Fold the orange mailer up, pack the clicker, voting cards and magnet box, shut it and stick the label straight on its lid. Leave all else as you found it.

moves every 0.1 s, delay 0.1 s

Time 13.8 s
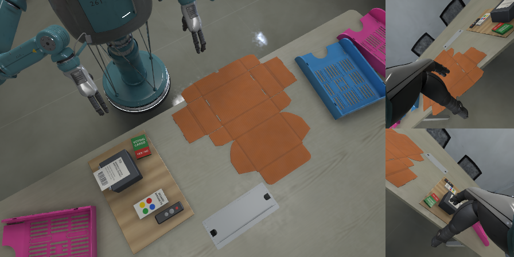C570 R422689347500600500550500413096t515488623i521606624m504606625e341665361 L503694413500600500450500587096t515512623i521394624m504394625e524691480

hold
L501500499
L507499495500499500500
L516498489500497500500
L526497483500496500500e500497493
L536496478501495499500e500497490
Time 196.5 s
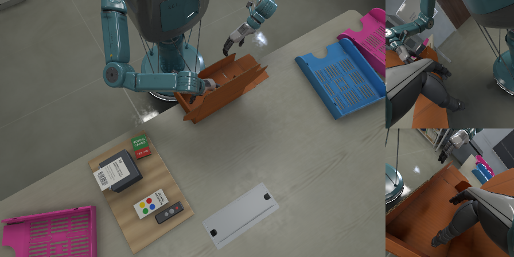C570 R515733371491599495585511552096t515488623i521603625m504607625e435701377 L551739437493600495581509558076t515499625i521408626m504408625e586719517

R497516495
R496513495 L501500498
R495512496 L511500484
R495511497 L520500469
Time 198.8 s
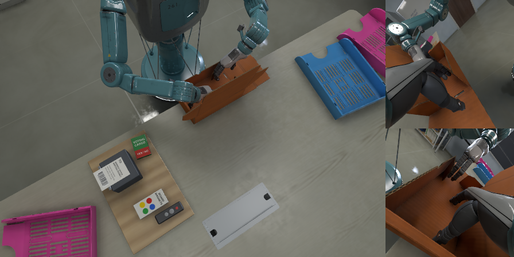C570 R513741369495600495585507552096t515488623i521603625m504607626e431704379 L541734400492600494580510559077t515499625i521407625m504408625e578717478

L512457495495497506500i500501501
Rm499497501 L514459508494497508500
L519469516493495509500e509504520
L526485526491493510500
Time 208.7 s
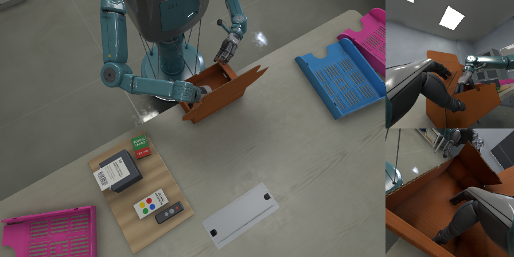C570 R513741369495600495585507552096t515488623i521604625m504606625e432704379 L533722408443545431482575563079t515500625i522407626m504406625e555735525

L500505489517504492500m500501500
L499507491518503493500
Rm500496501 L500507492518502493500
L500506493519501494500
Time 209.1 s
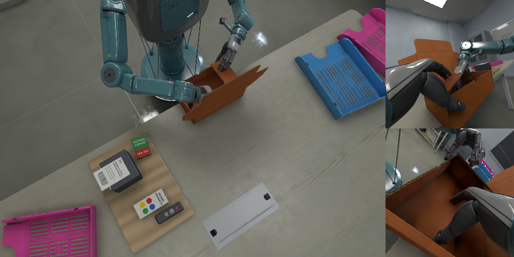C570 R513741369495600495585507552096t515488623i521604625m504606625e432704379 L533725405446566448493558581078t515500625i522407626m504406625e558735515

L500505493519499494500
L499503494518498494500
L499501495518498494500
Rm500496502 L500498495518497494500
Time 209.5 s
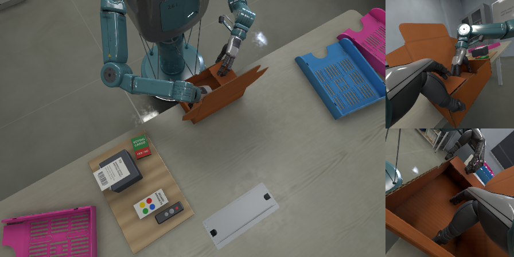C570 R513741369495600495585507552096t515488623i521604625m504606625e432704379 L533726403454582467495535593078t515500625i522407626m504406625e560735502

L500497495518496493500m499501501
L500496495518497493500
L499496495518497494500e516481461
L499496493518494495500e518478463
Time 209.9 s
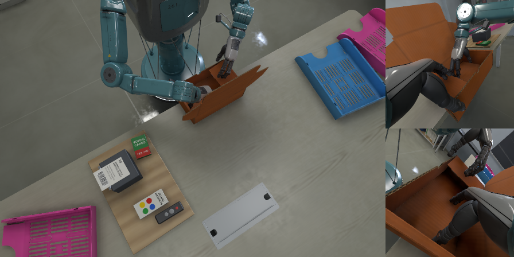C570 R513741369495600495585507552096t515488623i521604625m504607625e432704379 L532724402463592487492510599078t515500625i522407626m504408626e564729486

L500497492517492495500e517475464
L500496491516491495500e516473465
L501496491515491496500m500499500e514472469
L501498494509494498500m500498500e508482481
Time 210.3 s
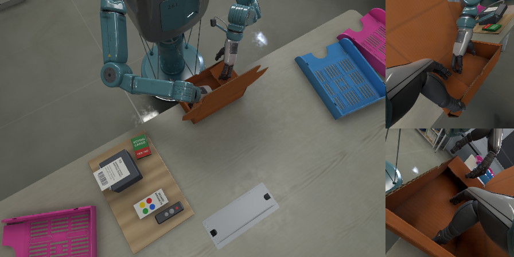C570 R513741369495600495585507552096t515488623i521604625m504607625e432704379 L533723399470595505479488597077t515500625i522407626m504408626e571718471

Le503494494
Rm500496502
Rm500496503
Lm499498500
hold
Rm500496502 Lm499497499
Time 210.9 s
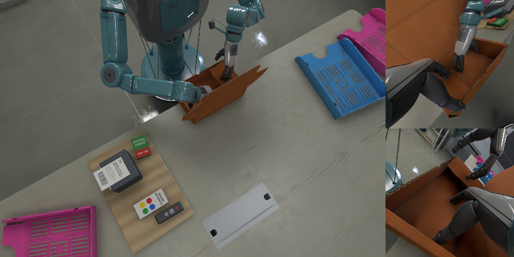C570 R513741369495600495585507552096t515488623i521604625m504606626e432704379 L533722399470595507477486596078t515500625i522407626m504406625e572716470

hold
hold
Rm500496501
hold
hold
hold
Lm499499501
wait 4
Lm500499501
Lm500499501
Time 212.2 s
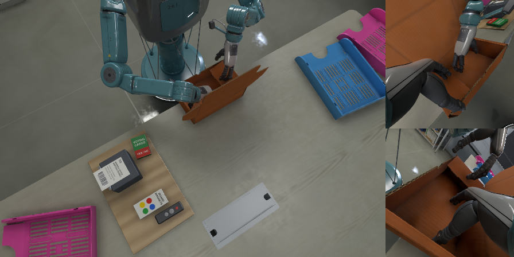C570 R513741369495600495585507552096t515488623i521604625m504606625e432704379 L533722399470595507477486596078t515500625i522407626m504406625e572716470

Rm500496501 Lm500499500
hold
L500501499501500500500
hold
hold
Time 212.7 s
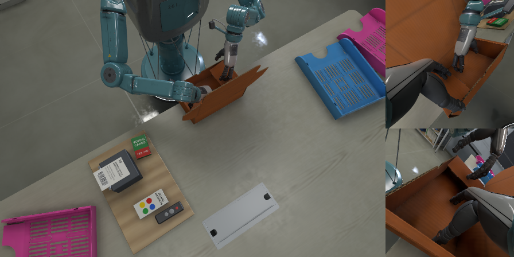C570 R513741369495600495585507552096t515488623i521604625m504607625e432704379 L533722399471595507477485596078t515500625i522407626m504406625e572716469

Rm500496502
Lm500500499
hold
hold
Lm500500501
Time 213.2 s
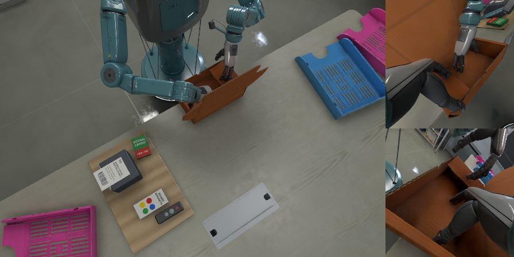C570 R513741369495600495585507552096t515488623i521604625m504607625e432704379 L533722399471595507477485596078t515500625i522407626m504406624e572716469

hold
hold
Rm500495503
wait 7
Lm500501500
Rm500496501
hold
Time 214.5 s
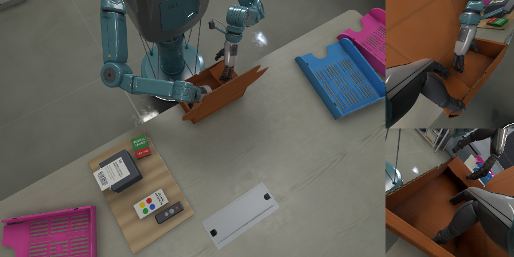C570 R513741369495600495585507552096t515488623i521604625m504606625e432704379 L533722399471595507477485596078t515500625i522407626m504407625e572716469

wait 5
L499502495502498496500t500498500i499502500m500504500e503491493
L498502490503496491500t500493500i499508500m500509500e505482484
L497502488504496489500t500490500i500511500m500512501e505478479
Rm501496502 L498502488504496489500t500490500i500510500m500512501e502478480
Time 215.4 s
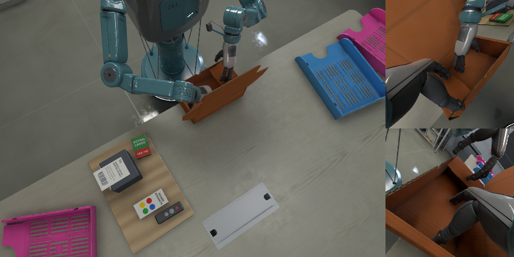C570 R513741369495600495585507552096t515488623i521604625m504606625e432704379 L533723397479597509472485595068t515496625i521412626m504414625e574710464

L499504489503496491500t500490500i500511500m500512500e500482483
L500505489502496493500t500491500i500511500m500513500e499486488
Rm500496502 L502508490501496495500t500491500i500512500m500506500e500491492
R497510500 L504510490499496496500t500490500i500507500m500505500e502493496
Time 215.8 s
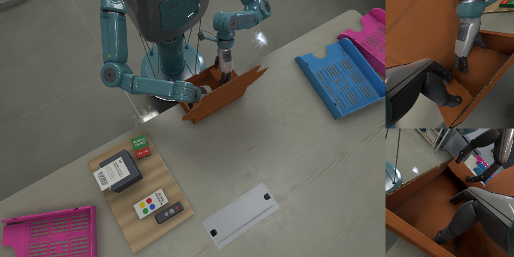C570 R513741369495600495585507552096t515488623i521604625m505607625e432704379 L533724392491599512465485592040t515484625i521427626m504430625e573703458

L505512491499497496500t500498499i500503499e504493497
R497511499499501504500 L507513491499497496500t500489497i500510497m500503499e505492498
R496512499 L509518493498496494500t501479494i500515496m500504499e503497500
R496512499 L512523496497495491500t502478494i499515496m500504499e501503503
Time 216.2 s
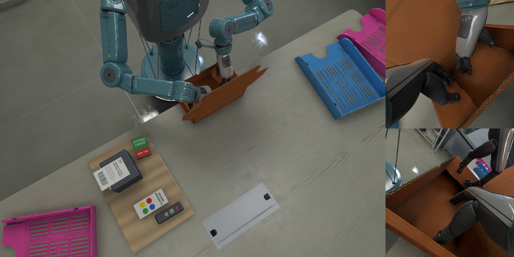C570 R513741369496600495585506552096t515488623i521604625m505607625e431704379 L535729389497599510459489591020t516473623i521437624m505438623e575701457

R496513499 L514524499496495489500t501488497i499506498m500500501
R496513499499501506500m499494502 L515523502496496490500t499513504i500487503m499489504
R495514499m499493502 L514519504497498492500m499486505
R495514499499501506500 L514513504497498493500i501490503m499486505
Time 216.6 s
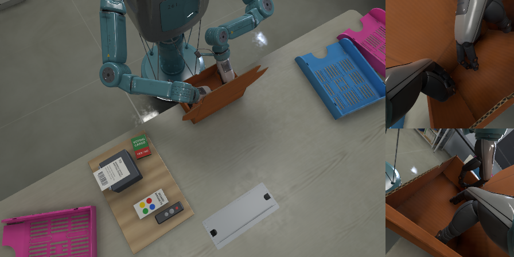C570 R513741368496600496586505551096t515488623i521604625m505609625e430704379 L541738389511599505453501588012t516465622i520439624m504437623e575703459

Rt501499500m499491503 L515508504497498495500m499489504
L519508505498498497500m499488505
Rt501495499m500486504 L522507505m498487505
Rt500492497m501483504 L522507505500498499500m498486505
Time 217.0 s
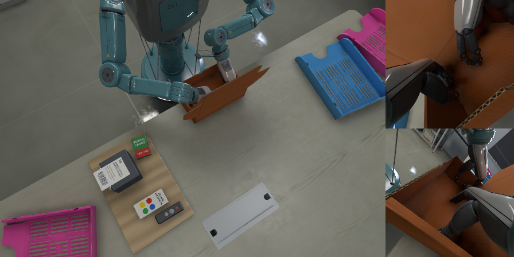C570 R513742369497600496586505551096t516495625i521604625m502615624e430705379 L544739390516599499453509588024t515473624i521433625m506436623e578704462

Rt500488496i501502499m502480504 L519507504m498486505
Rt500483495m502479504
R493513496t500479494m502479504 Lm497487505
Rt501477493i500503499m503480503
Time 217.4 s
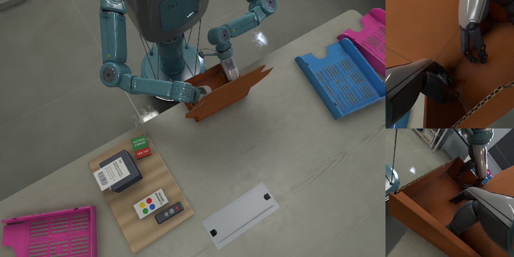C570 R514741369497600496586504550091t516501626i521603625m502610624e430705379 L546739390517599498453510588025t515474624i521433625m506433624e580704464

Rt501475491m503481503 Lm496487506
Rt499474491
Rt498474490 Lm495487506
Rt499473489 Lm495486505
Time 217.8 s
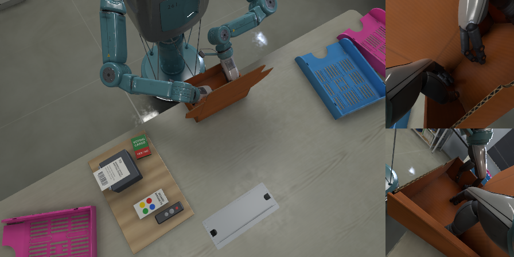C570 R514741369498600497586503550092t517498625i521604625m504606625e431705379 L546738390517599497454510588025t515474624i521433625m506434625e580704464

Rt498473489 Lm494486505
Rt500471488 Lm494486504
Rt497471487 Lm494486504
Rt500469486m502486503 Lm494486504
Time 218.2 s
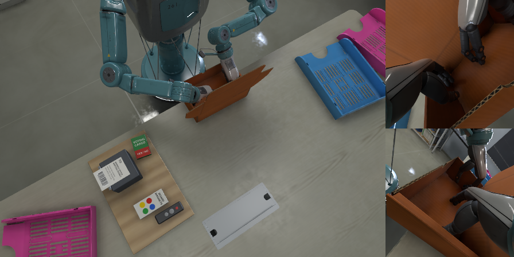C570 R514741369498600497586503550092t517497625i521605625m504604625e431705379 L546738390517599497454510588025t515474624i521433625m504434625e580704464

Rt498468485m502487503
Rt500467484m502488503 Lm495485504
Rt499466483
Rt501464482m502490503
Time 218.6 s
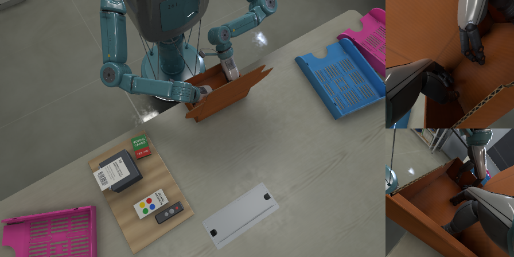C570 R515741370499600497586503550093t517496625i521605625m504603626e431705379 L546739390517599497453510588025t515474624i521433625m503434625e580704464

Rt499464480m502491502
Rt498462480m501493502 Lm496484505
Rt498461479
R488516494m501495502 L511505502m497484505
R488517494 L511504502
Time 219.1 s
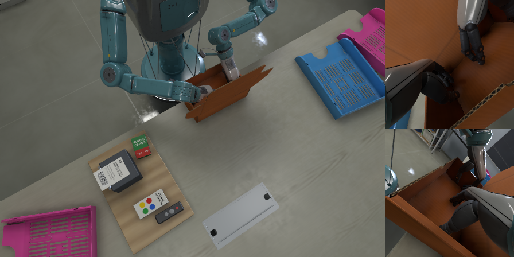C570 R515741370498600497586503550093t517495625i521605625m504602626e431705379 L547739390517599498453510588026t515474624i521433625m503433625e580704464

Rt498462480m502497502 L511502502m497484504
Rt497463480m502498501 L511501502
Rm501499501 L510500501
Rt497464481m501500502 L509498500
